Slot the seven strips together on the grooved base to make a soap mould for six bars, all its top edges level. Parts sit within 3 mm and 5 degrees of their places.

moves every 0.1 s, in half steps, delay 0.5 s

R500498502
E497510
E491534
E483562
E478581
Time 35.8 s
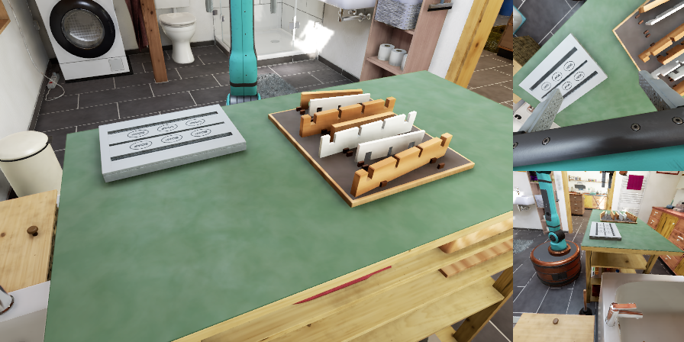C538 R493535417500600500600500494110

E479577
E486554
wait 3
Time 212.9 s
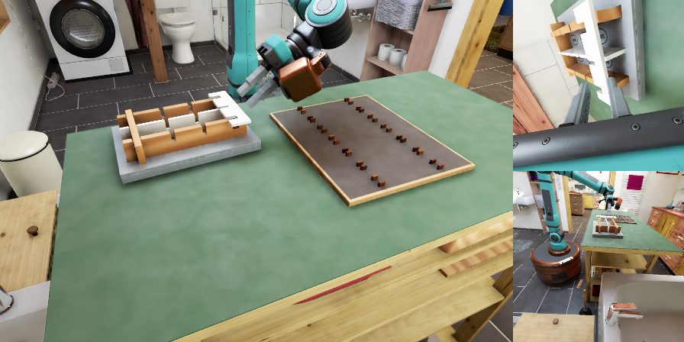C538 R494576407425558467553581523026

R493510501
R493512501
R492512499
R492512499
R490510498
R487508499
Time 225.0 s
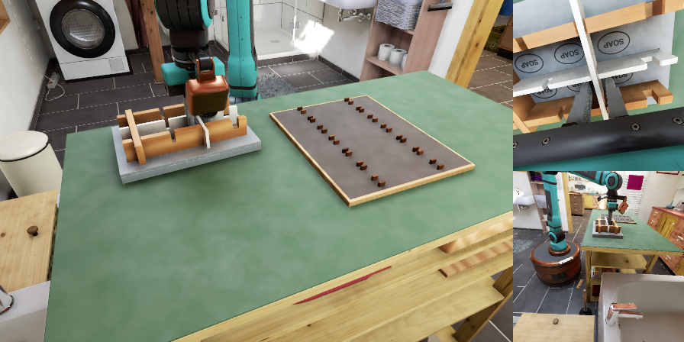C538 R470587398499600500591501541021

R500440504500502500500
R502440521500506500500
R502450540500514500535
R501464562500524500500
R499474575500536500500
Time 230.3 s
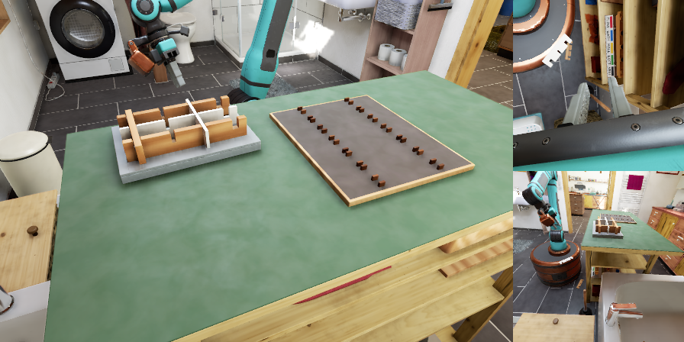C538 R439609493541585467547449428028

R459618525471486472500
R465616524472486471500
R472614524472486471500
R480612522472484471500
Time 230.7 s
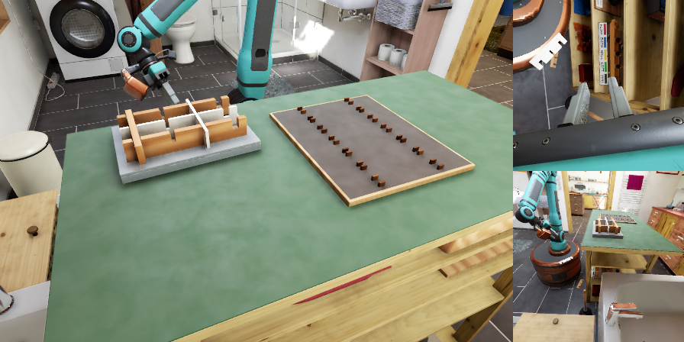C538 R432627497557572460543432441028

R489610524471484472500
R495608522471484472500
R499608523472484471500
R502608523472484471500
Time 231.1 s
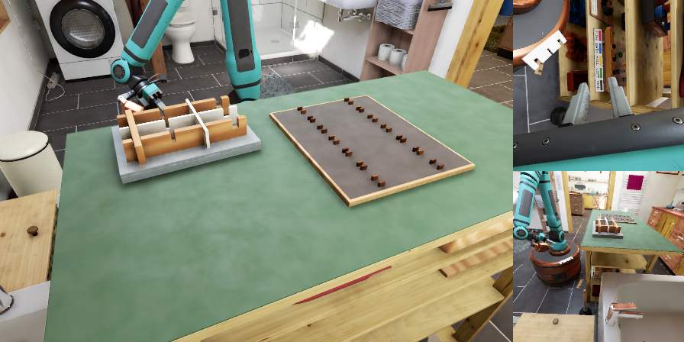C538 R426645500570555455536418455028

R503608524470484471500
R504610525470486471500
R505614521472486472500
R508618518475486474500
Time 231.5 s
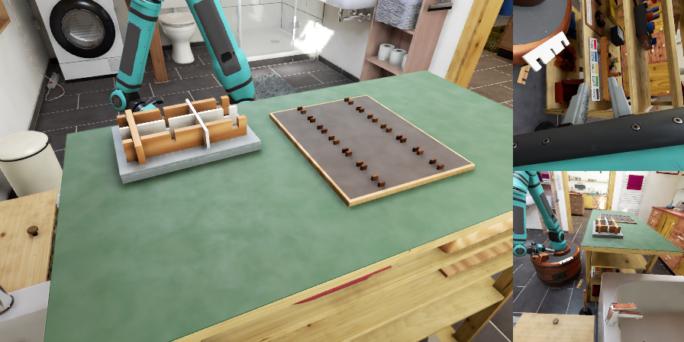C538 R424662503581537454525408471028

R512616511478488479500
R514612505482490484500
R514592502488494489500
R513570501493496493500
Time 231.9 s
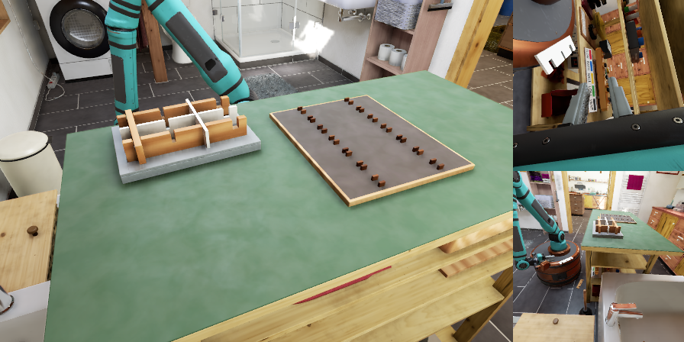C538 R424679507588516456512402487028

R508544500496498496500
hold
hold
hold
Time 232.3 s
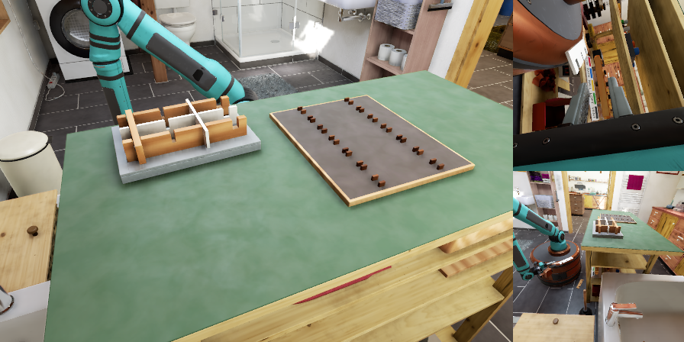C538 R426696508592502460502400498028

hold
R504498502500500500494
R510498499
R518500498
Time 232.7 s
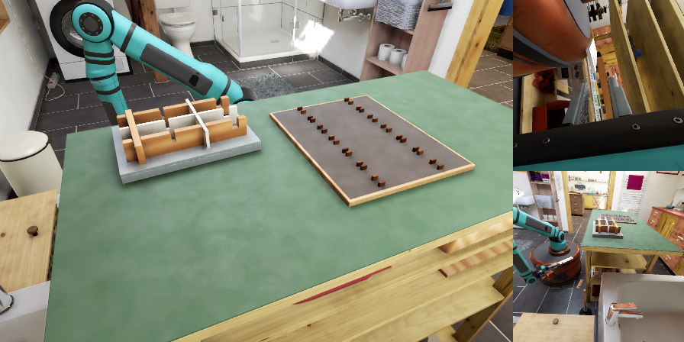C538 R427702508592500461500400500028

R526500496
R535502494
R539500491
R542500490
R543500487
R542500486
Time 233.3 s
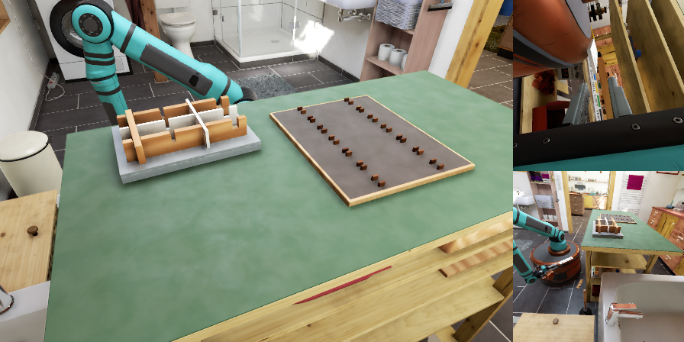C538 R428702508592500461500400500028

R536500487
R531498490
R524498492
hold
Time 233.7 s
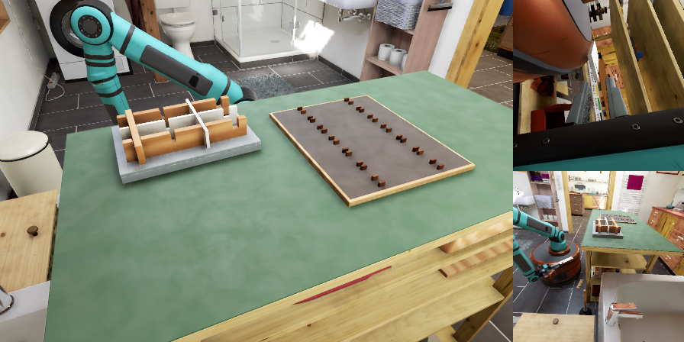C538 R434703506592500461500400500022

hold
hold
hold
hold
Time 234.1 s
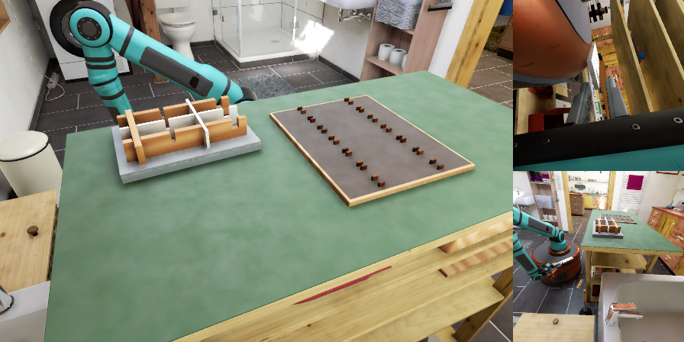C538 R439703504592500461500400500022

hold
R502498502500500502492
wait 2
R500498500
R500498500500500500486
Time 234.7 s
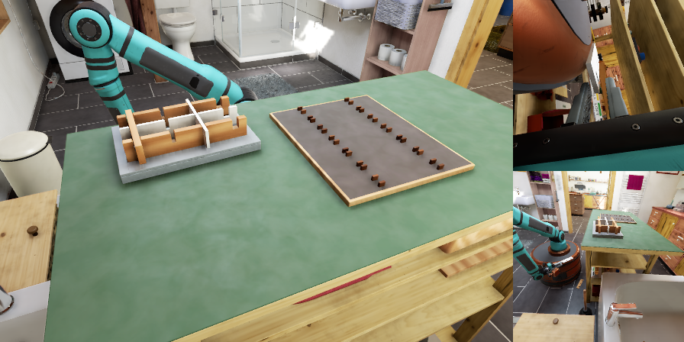C538 R440703504592500461500400500022

hold
hold
hold
hold
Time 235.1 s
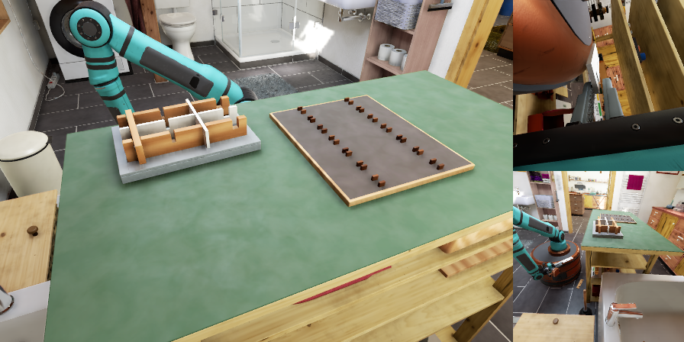C538 R441703504592500461500400500014

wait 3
R502498499
hold
hold
R502488499
R501478497
R500468496
R499464494
R499468496
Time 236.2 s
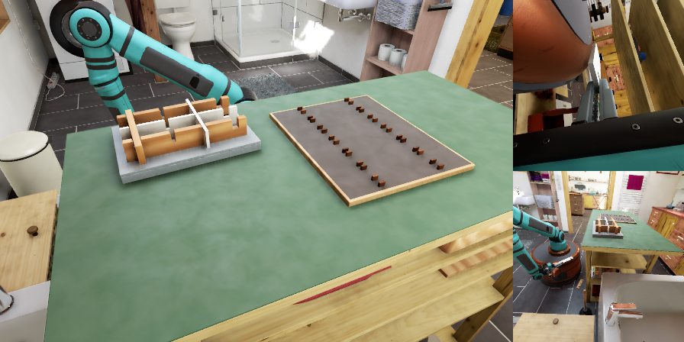C538 R440703503592500461500400500005

R499476496
hold
R500492500
hold
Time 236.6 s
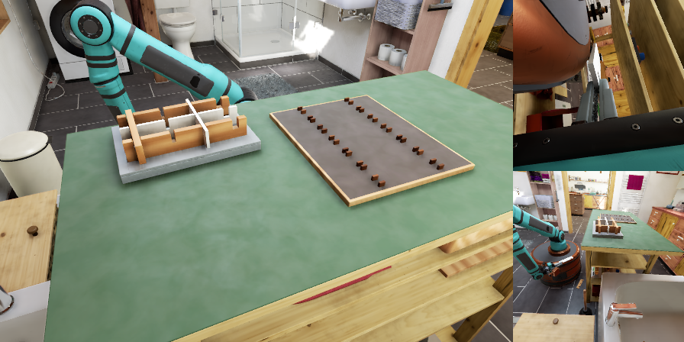C538 R440700503592500461500400500005

hold
R496488497
R493476492
R486452485
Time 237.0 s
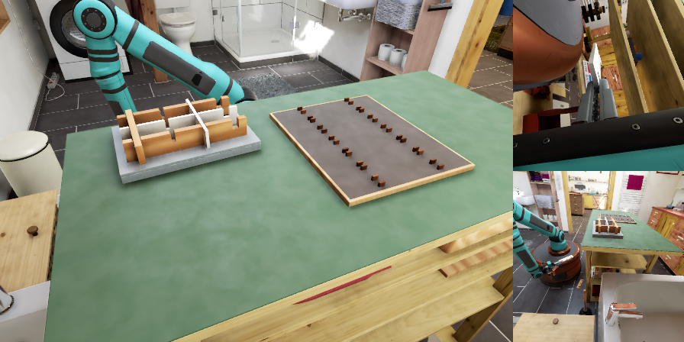C538 R440697502592500461500400500005

R481432479
R473410472
R469396470
R471384469499502498500
R477380471499504498500
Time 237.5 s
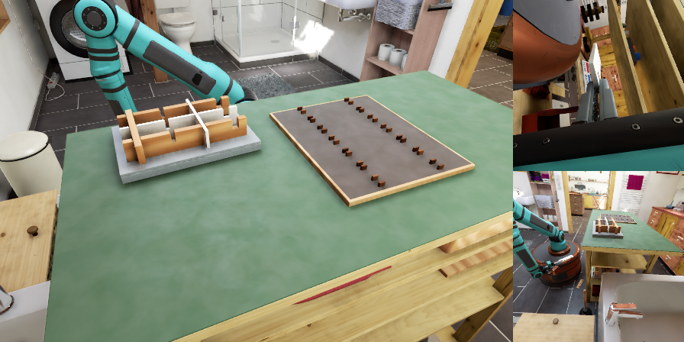C538 R439695502592500461500400500005

R486376473499506498500
R495374478499508498500
R501370479499510498500
R507370483499512498500
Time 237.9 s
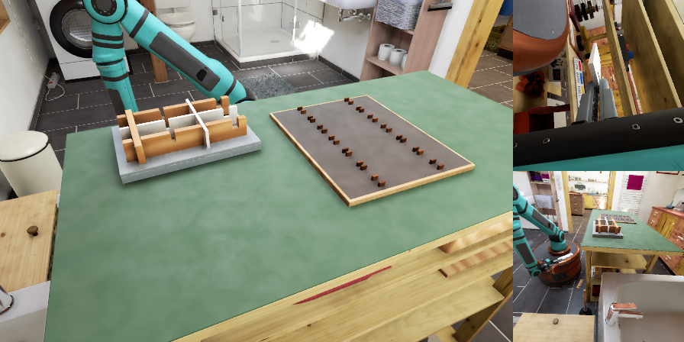C538 R435682498592501461501400500005

R508370483499514498500
R508370484499514498500
R507370485499512498500
R507370484499512498500
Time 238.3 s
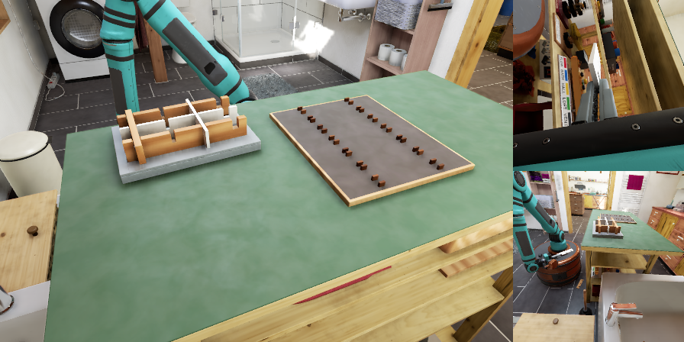C538 R433664494591501459501400500005

R508370484499512498500
R510370483499514498500
R510370481499516498500
R515372478500518500500
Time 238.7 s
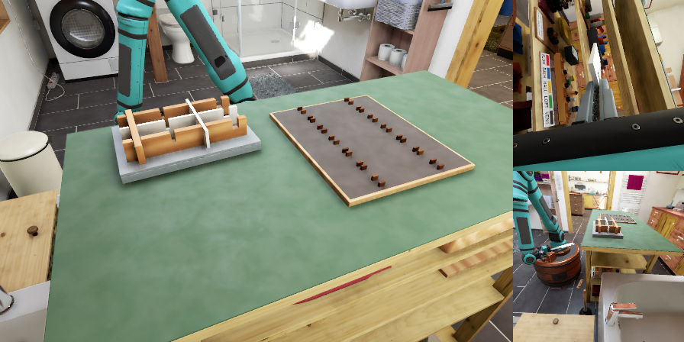C538 R434645491588501453501400500005

R525374474500520500500
R527378468500522500500
R535378467499524499500
R534380464499526499500
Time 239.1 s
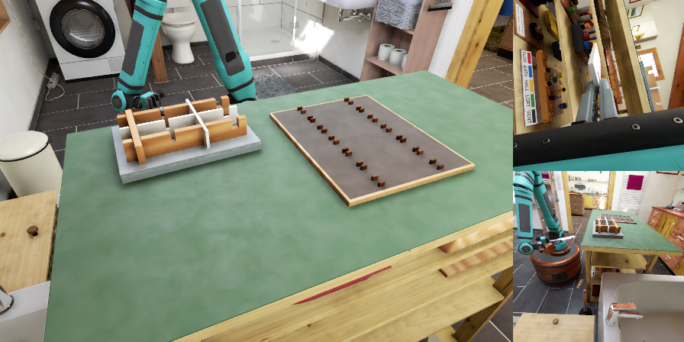C538 R435626488585501448500400500005

R536380463498526499500
R536382462498526499500
R537386457498526499500
R539394452498526499500
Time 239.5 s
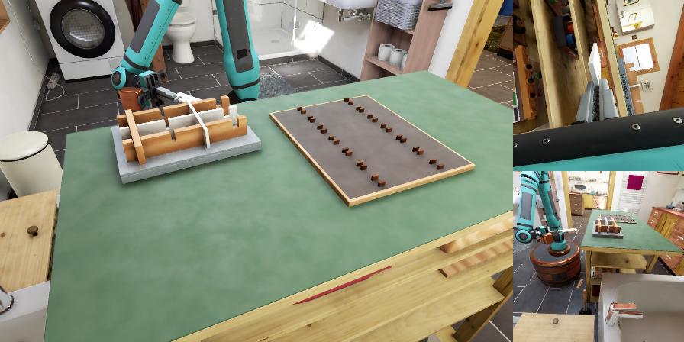C538 R437610484580501441501400499005

R544412441498528499500
R552430431500528500500
R555450414500528500500
R563464408500528500500
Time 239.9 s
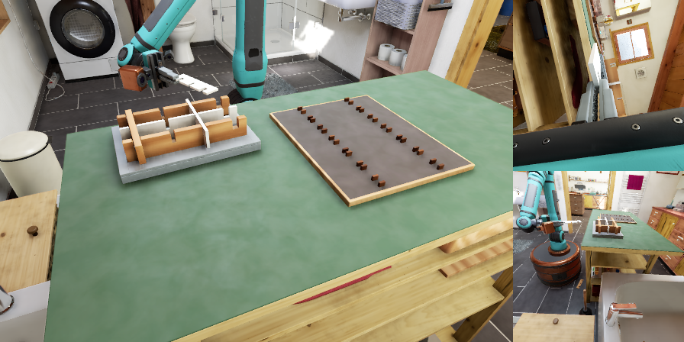C538 R443590478571501430501400499005

R569474402500528500500
R566480398500528500500
R562486395500524500500
R561494395500522500500
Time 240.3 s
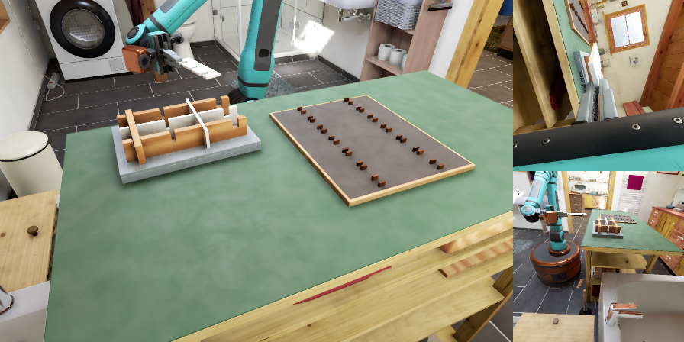C538 R450577469561501421500400499005

R556504392500516500500
R552514391500512500500
R546524395500508500500
R541530406500506500500
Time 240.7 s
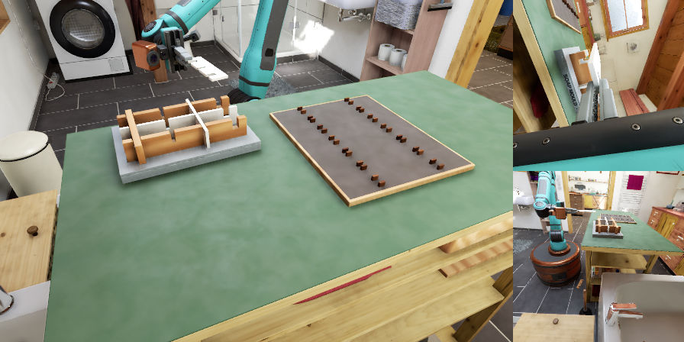C538 R460572453549501413500400499005

R538528428
R523524446
R518516470
hold
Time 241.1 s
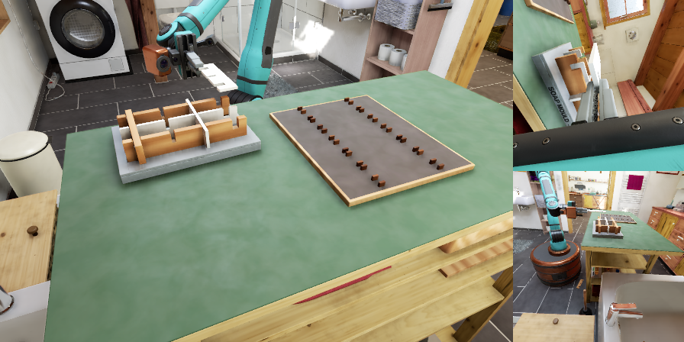C538 R468572437542500409500400500005

hold
hold
R500498500
hold
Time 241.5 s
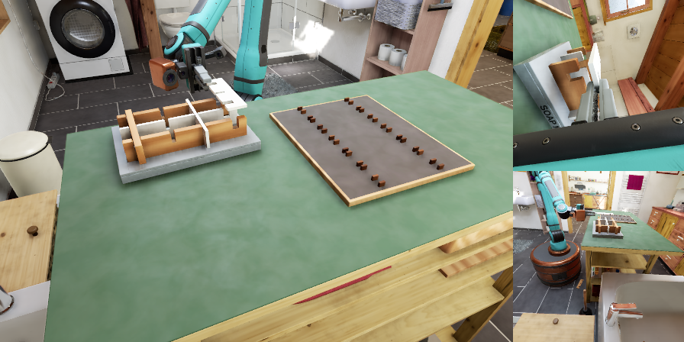C538 R473576426540500408500400500005

hold
hold
R499498502
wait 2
R498500504
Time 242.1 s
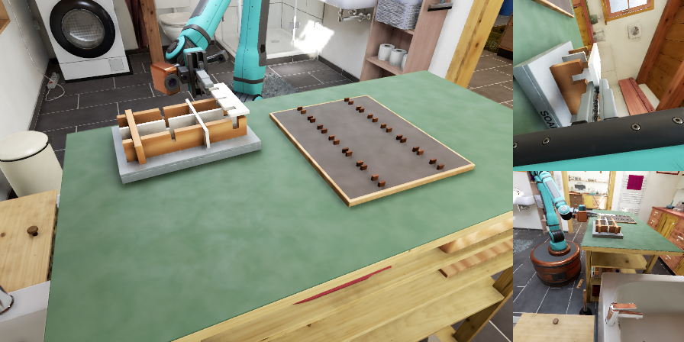C538 R474577424540501408500400499005

R498504505
R497508505501500498500
R499510506
R499512504
R500512502
R501512502
R501510502
hold
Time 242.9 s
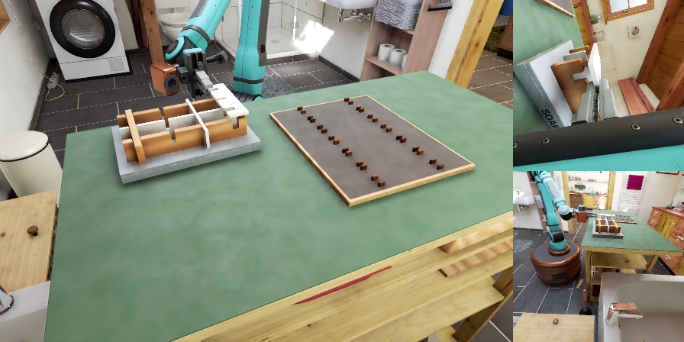C538 R473578425540501408500400499005

R501504502
R501502502
hold
hold
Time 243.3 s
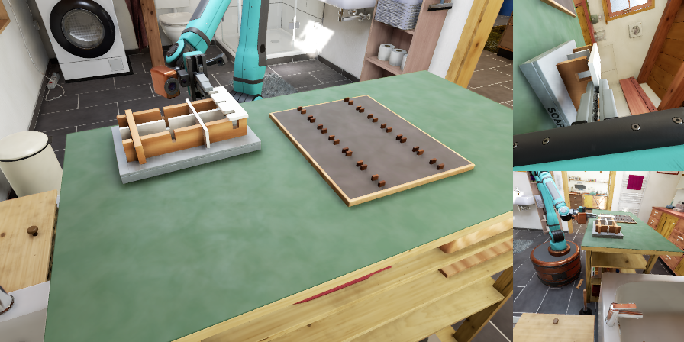C538 R473580425540501408499400499005

R500500503501500501519
hold
hold
R501498502
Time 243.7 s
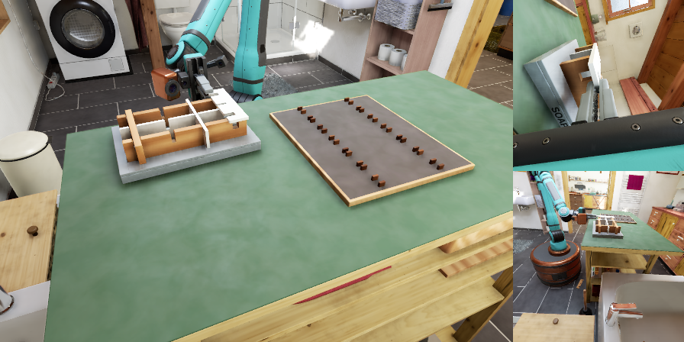C538 R473581425540500408499400499005

hold
hold
R498498506
R492498518
